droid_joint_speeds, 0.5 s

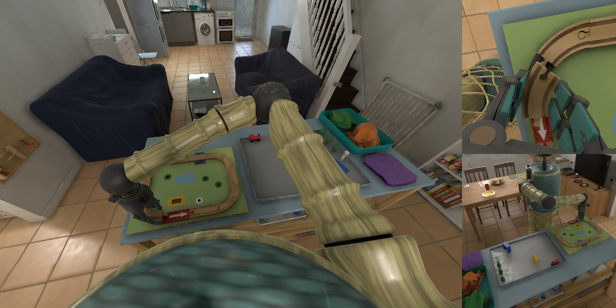R joints 98 -13 79 112 -87 -75 -136, 338 337 73, -1 1 -100, 98 -18 -1, 43. Torso joints 574. Base. Camera 129 7 661, 68 6 -74, 9 -100 0

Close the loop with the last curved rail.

[-0.02, -0.04, -0.03, -0.04, -0.01, 0.01, -0.03, 0.70, -0.002, 0.000, 0.000, 0.000]
